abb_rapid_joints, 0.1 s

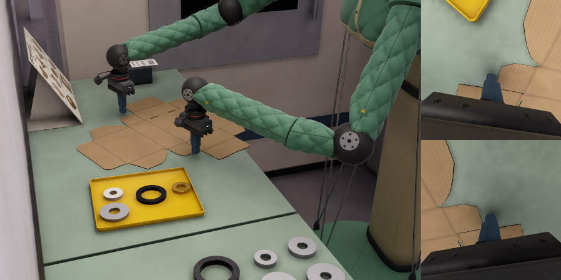R joints 51 26 -59 60 55 -81 -5, 932 -252 22, -1 0 -100, 53 -85 -1, 0. L joints 26 23 -43 96 33 -99 75, 707 104 23, 0 0 -100, 53 -85 0, 0. Torso joints 884. Base. Camera 928 1638 875, -15 -87 -47, -99 17 1
T_ROB_R: MoveAbsJ [51.1,25.7,-59.3,59.6,54.8,-81.3,-5.1], vmax, fine, tool0;
T_ROB_R: g_MoveTo 0.0;
T_ROB_L: MoveAbsJ [25.7,22.6,-43.2,95.9,33.4,-98.7,74.5], vmax, fine, tool0;
T_ROB_L: g_MoveTo 0.0;
Set_torso [884.4];
Set_base [0.0,0.0,0.0];

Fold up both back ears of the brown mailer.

T_ROB_R: MoveAbsJ [51.5,25.8,-60.2,59.7,55.4,-81.1,-4.8], vmax, fine, tool0;
T_ROB_R: g_MoveTo 0.4;
T_ROB_L: MoveAbsJ [25.7,22.7,-43.1,95.7,33.4,-98.6,74.4], vmax, fine, tool0;
